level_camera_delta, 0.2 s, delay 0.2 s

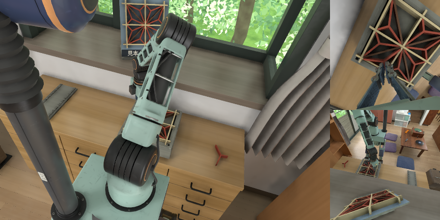R -41 811 822, -1 100 -1, 51 0 -86, 5. Base. Camera 934, 8 69 72, 99 -12 0

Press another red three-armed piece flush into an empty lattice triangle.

R500505499501500499495 B500500500
